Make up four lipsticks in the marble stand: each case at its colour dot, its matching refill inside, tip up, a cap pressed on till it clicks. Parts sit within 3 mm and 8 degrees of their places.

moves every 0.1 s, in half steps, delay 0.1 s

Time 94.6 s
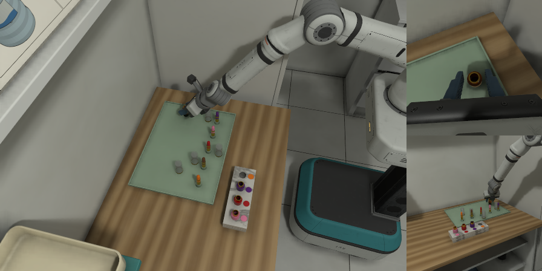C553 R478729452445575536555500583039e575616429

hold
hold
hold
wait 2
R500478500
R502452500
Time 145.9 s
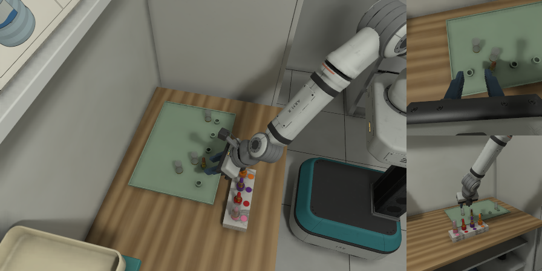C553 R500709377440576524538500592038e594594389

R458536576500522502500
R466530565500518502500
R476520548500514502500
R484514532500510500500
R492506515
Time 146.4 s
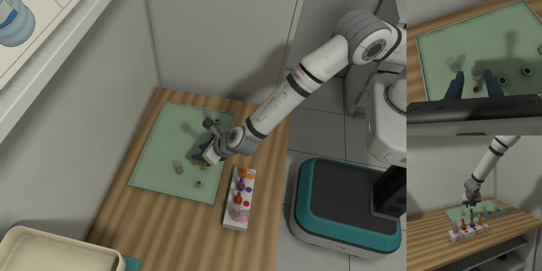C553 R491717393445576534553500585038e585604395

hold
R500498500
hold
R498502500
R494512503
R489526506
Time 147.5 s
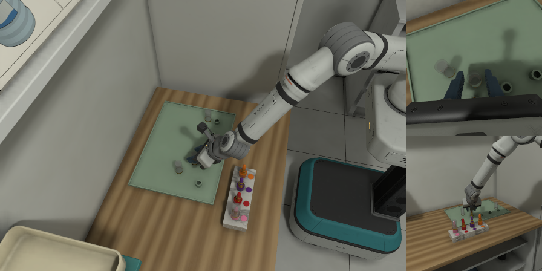C553 R488727396445576535554500584038e581614396

R500504500
hold
R500500500500500502462
hold
hold
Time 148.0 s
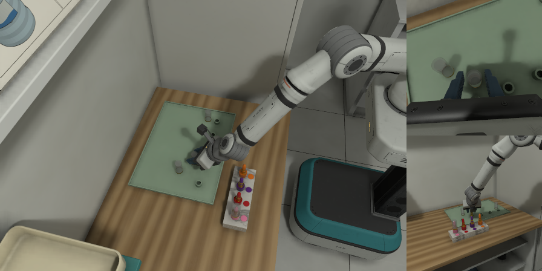C553 R488729396445576535554500584038e580615396

hold
hold
hold
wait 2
R502476500
R502450500
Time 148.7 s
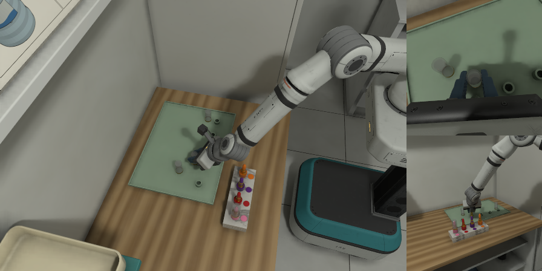C553 R488729396445575535554500584025e580615396

R505418495
R511402491
R527406474500494498500
R545426456500486498500
R562456433502476500500
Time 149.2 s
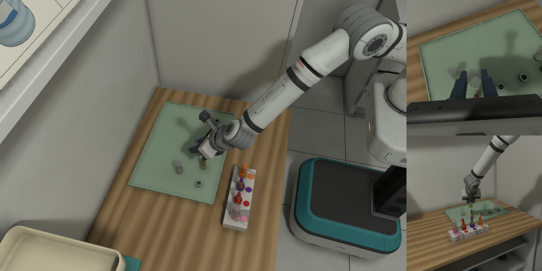C553 R490710394444576534552500585025e587601397

R572478422502470500500
R580494415500468500500
R579496413500470500500
R581498413500470500500
R581498413500470500500
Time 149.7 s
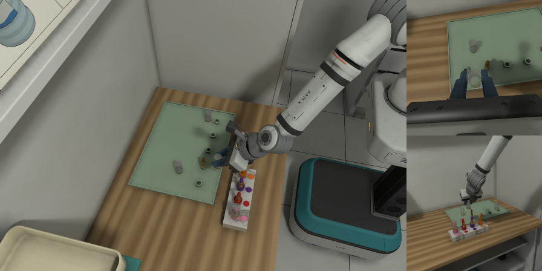C553 R508703374437575520530500595025e599587390

R575498424498474498500
R562498433500478498500
R546500452500482500500
R532500466500488500500
R516500484
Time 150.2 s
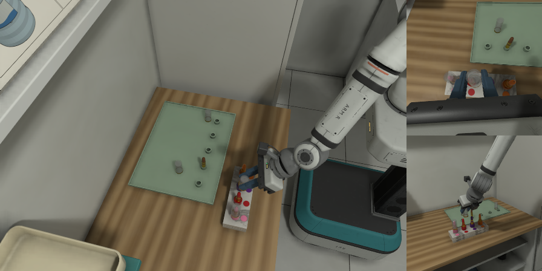C553 R526703356434575506508500600025e609582383

hold
hold
hold
R492500501
R486502500
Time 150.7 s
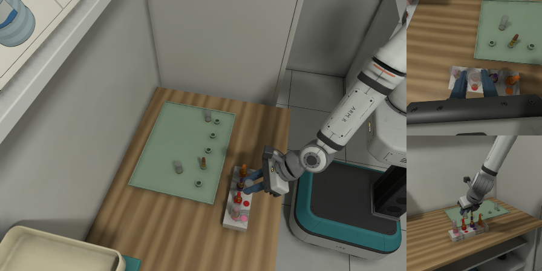C553 R528703354435575504506500600025e610581383

R480504501
R478506501
R480508501
R486514500
R492524499
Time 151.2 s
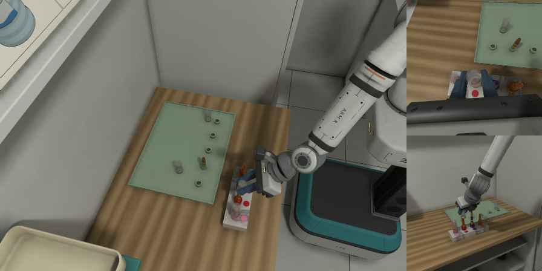C553 R523705354435576504506500600025e607584383

R498534500
R500536500
R500536500
R500528500
R500522500500498500500
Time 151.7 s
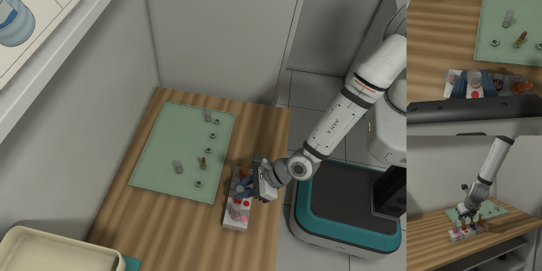C553 R522713354435576504506500600025e603589380

R500516500
R500512500
R500508500
hold
hold
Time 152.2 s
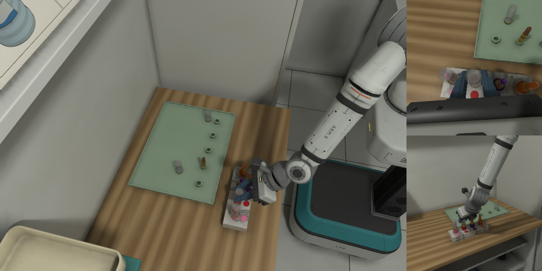C553 R522717354435576504505500600025e601592379

hold
R500506500
R500512500
R500518500
R500524500
R500528500
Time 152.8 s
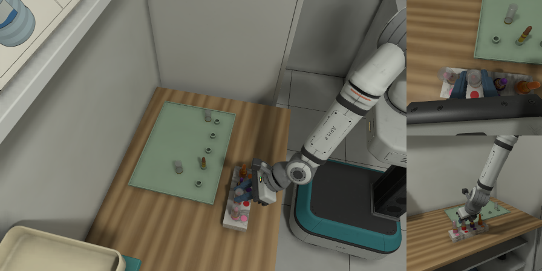C553 R522717354434575504506500600025e601593379

R500530500
R500530500
hold
hold
R500518500499500496500
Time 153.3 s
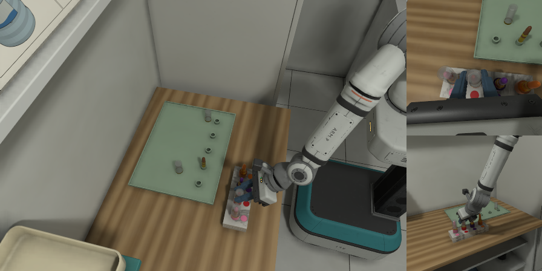C553 R522718354433574504506500600025e601594378

R500506500
R500498500
R500490502
R500488500
R500492500
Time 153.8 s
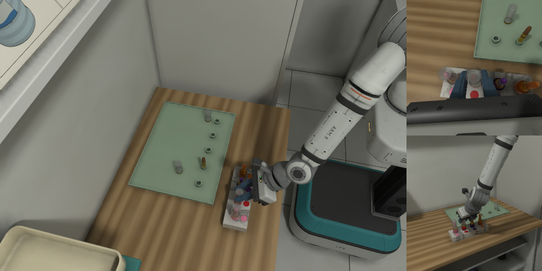C553 R522716354434575504506500600025e601593379

hold
hold
R500506500
R500512500500500500510
R500510500500500500508
hold
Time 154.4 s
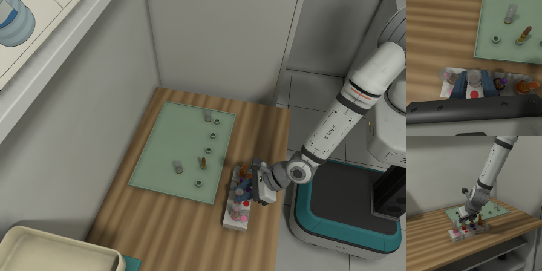C553 R522717354434575504506500600025e601593379

hold
hold
hold
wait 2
R500480500
R500456502
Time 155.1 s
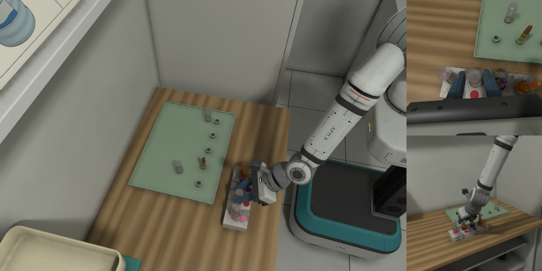C553 R522718354434575504506500600033e601593379

R500426512
R495414527500502500505
R489430556500508500500
R483460585500514498500
R477494604500516498500
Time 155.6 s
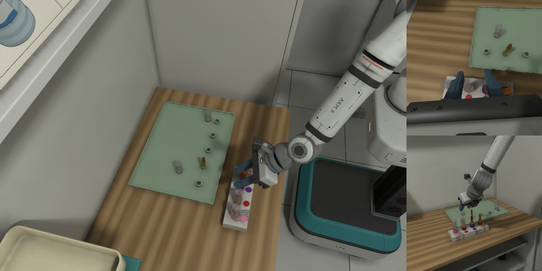C553 R521700362434575506509500600038e607582386

R474510608500516500500
R476522610500516500500
R478522610500516500500
R478522610500516500500
R478520608500516500500
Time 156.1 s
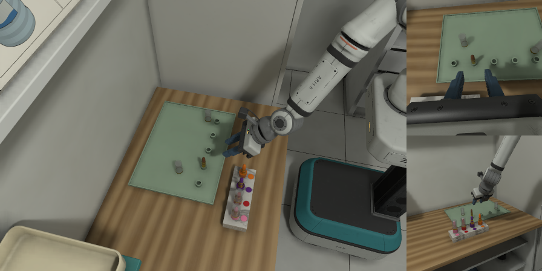C553 R515704390436576514523501597038e602581399

R476522608502516500500
R476522610502516498500
R478522610500514498500
R478520610500514500500
R478520608500516500500
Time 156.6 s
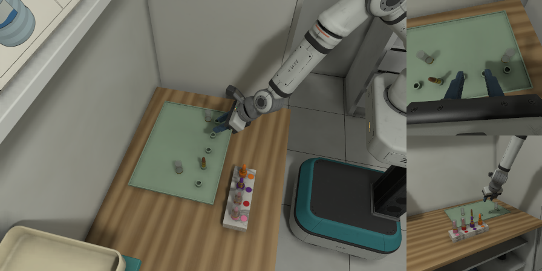C553 R509709418440577523536500593038e594585412

R477520604500516500500
R482522591500514500500
R486524575500512500500
R490524548
R493522527
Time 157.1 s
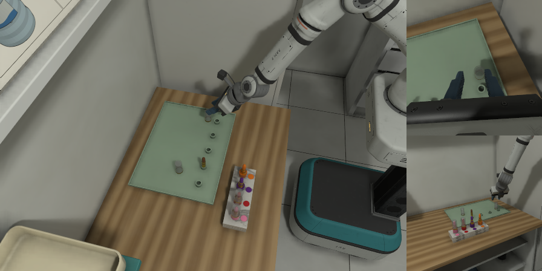C553 R504715441443577530547500588038e588591424

R497514510
hold
hold
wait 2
R494512503
R489528506
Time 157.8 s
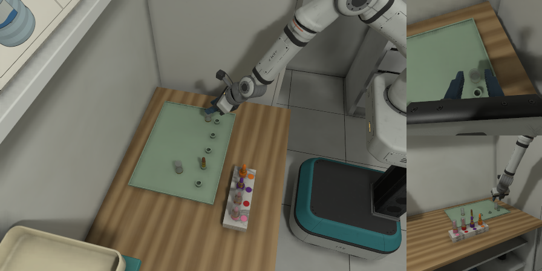C553 R503718443443577530547500588038e587593426

R485542508
R487544506
R492538503
R496526501
R500514500
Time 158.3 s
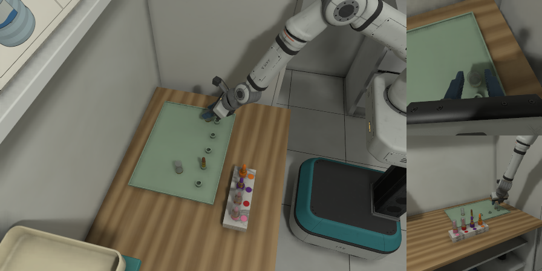C553 R501727445443577530547500588038e582601427

hold
hold
R500498500500502500462
hold
hold
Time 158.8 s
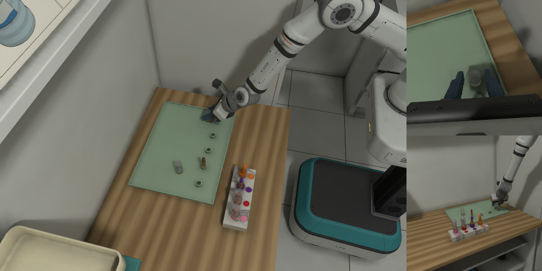C553 R501729445444577530548500588038e581603427

hold
hold
hold
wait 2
R500480500
R503458496500498500500
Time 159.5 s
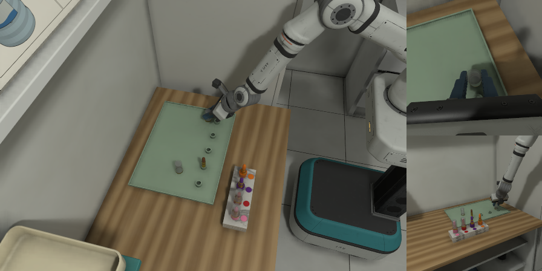C553 R501729445444577530548500588025e581603427

R511440472500494500500
R521438447500492500500
R530450421502488500500
R538466406500486500500
R541476398500484500500
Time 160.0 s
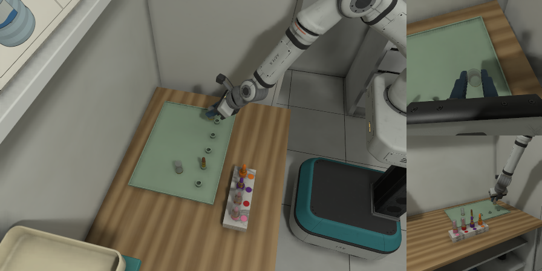C553 R503717438442577528544500590025e588591422

R539476398500484500500
R539476398500484500500
R539476398500484498500
R541474398500482498500
R541474398498484500500
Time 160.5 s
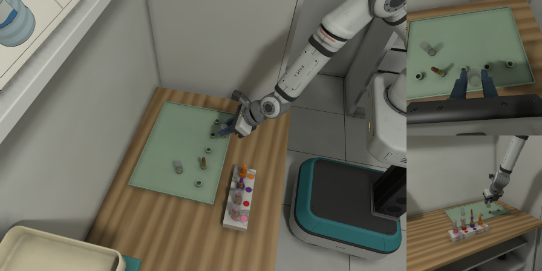C553 R514710409439577519530500596025e596583408

R539474398498484500500
R539476398500484500500
R539476398500484500500
R540478402500484500500
R535482413500484498500
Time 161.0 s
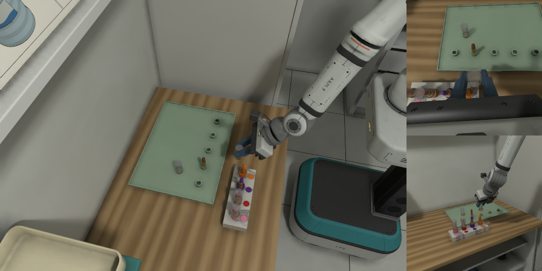C553 R524704385437577511517500599025e606578397

R529490430500486498500
R518502451498490500500
R510512470
R504512487500500500500
hold
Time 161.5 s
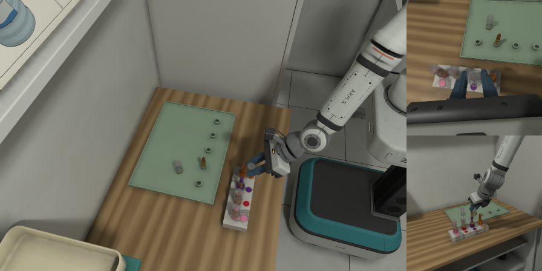C553 R531702366436577503505500600025e610577390

hold
hold
R494502501
R486502500
R478504501
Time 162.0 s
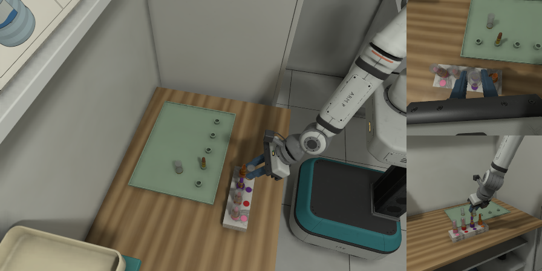C553 R530703366436577504506500600025e610578389

R476506501
R480508501
R486512500
R494524501
R498534500
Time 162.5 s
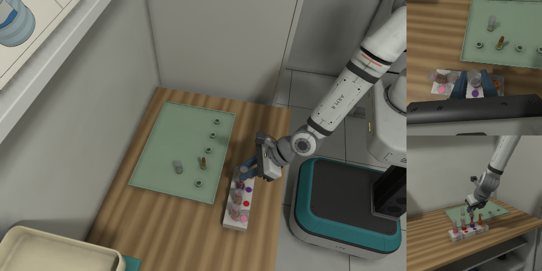C553 R526705366436577504506500600025e607581389

R500538500
R500536500
R500528500
R500522498
R502516498
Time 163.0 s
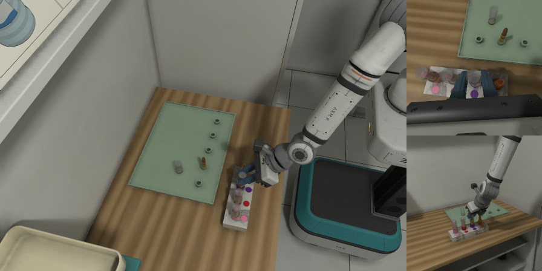C553 R525714366436577504506500600025e602586387

R502512500
R500506500
hold
hold
hold
R500506502
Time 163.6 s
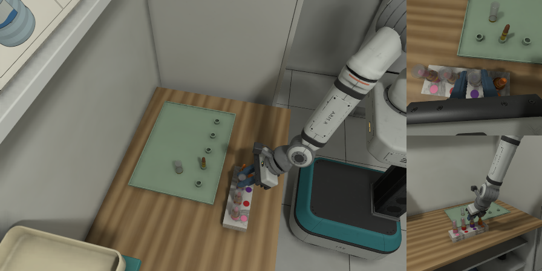C553 R525717366436577504506500600025e601588386

R500514500
R500520500
R502524500
R500528500
R500530500
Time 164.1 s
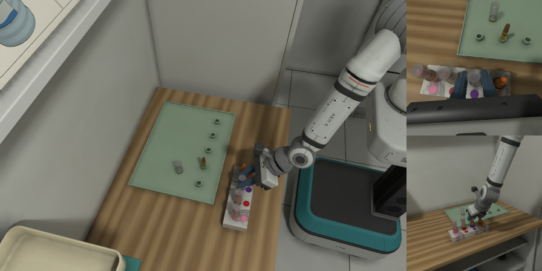C553 R526717366435576504506500600025e600589385

hold
hold
R498518500
R500506500
R500498500
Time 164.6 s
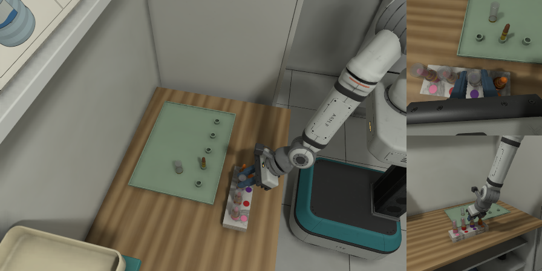C553 R526717366435576504506500600025e600590385

R500490502
R500488502
R500492500
hold
hold
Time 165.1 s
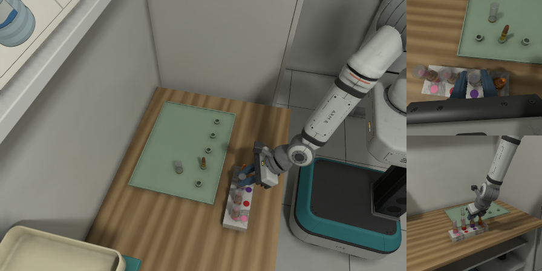C553 R526716366436577504506500600025e601588386

hold
R500506500
R500512500500500500510
R500510500500500500508
hold
hold
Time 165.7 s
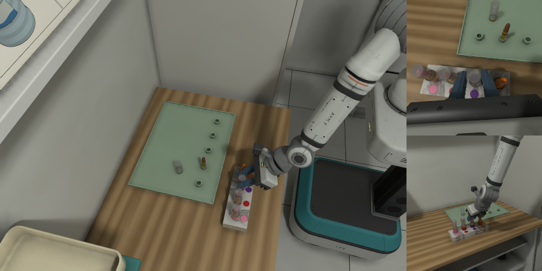C553 R525718366436577504506500600032e600589385

hold
hold
R498478502
R492456503500500500505
R473444512500504500500
R452450520500512500500
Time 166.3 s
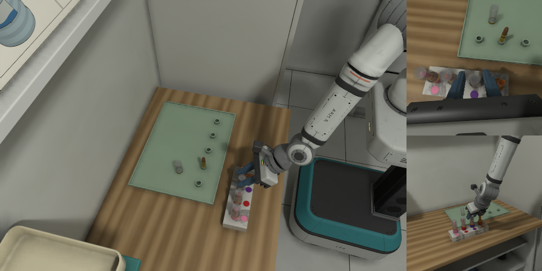C553 R525713366436577504506500600034e602586387

R429474527500522502500
R418502533500530502500
R406522539500534502500
R399528542500536502500
R397528542500536502500
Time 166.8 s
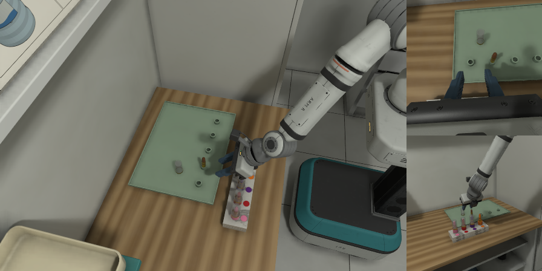C553 R507709373437576517526500597038e596591390

R399528542502534502500
R408526536503530504500
R422522532501526504500
R443516524500518502500
R462510515500512502500
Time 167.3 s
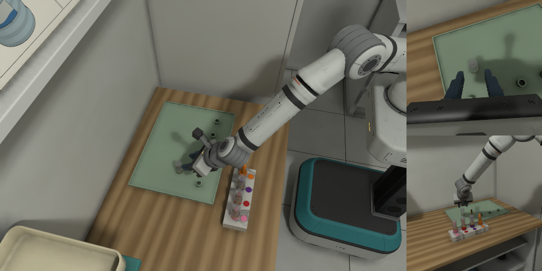C553 R482716383444575534552500586038e583613391

R481504509500506502500
hold
hold
hold
R492512503
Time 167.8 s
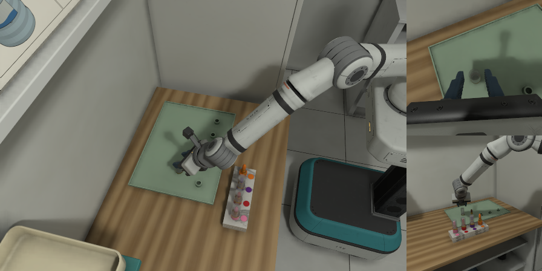C553 R477718386445575538557500582038e580619391

R487526510
R485542512
R487544510
R493540505
R496528503
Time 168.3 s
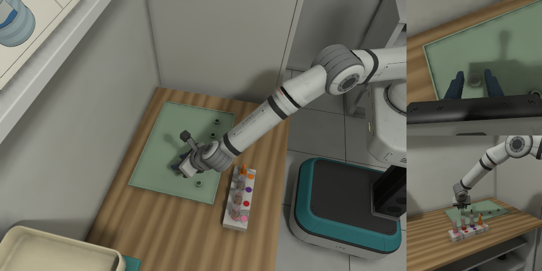C553 R475725387445575538556500583038e578626392

R500514500
hold
hold
R500500500500500500462
hold
hold
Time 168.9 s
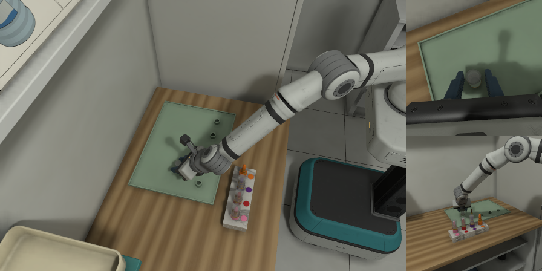C553 R474729388445575538556500583038e577630392

hold
hold
hold
hold
hold
R502476500
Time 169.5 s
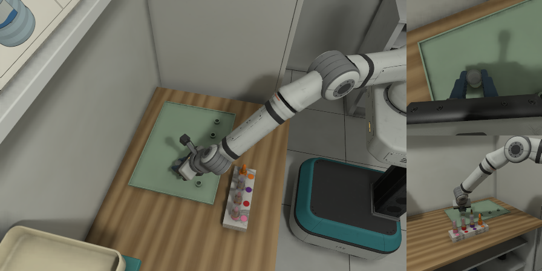C553 R474729388445575538556500583025e577630392

R506452499
R522428497500498500500
R544422494500494500500
R569432489500482500500
R591454484500474500500
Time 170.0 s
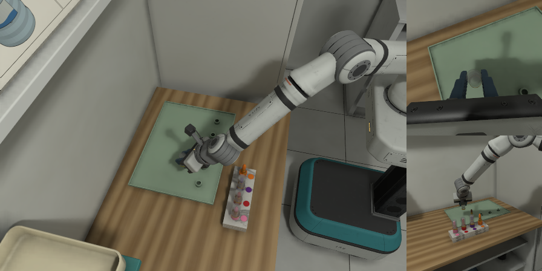C553 R480715387443574536554500584025e581616392

R607468482500470500500
R613472481500470498500
R615472483502470498500
R613472483502470500500
R613472481500470500500
